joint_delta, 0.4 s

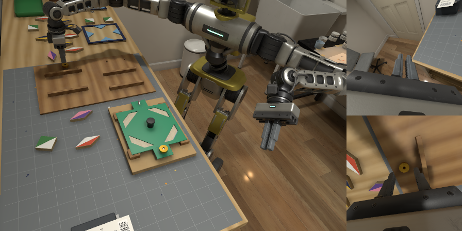R joints 97 72 -102 63 95 -86 -154, 439 -568 64, 0 1 -100, 59 81 0, 46. L joints 103 84 -93 128 44 -69 25, 489 376 221, 83 23 -52, -14 -80 -59, 8. Torso joints 369. Base. Camera 1027 354 725, -64 -34 -69, -56 82 12

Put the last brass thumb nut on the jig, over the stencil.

R470501498504505531503500 L500500500500500500500501 B500500500
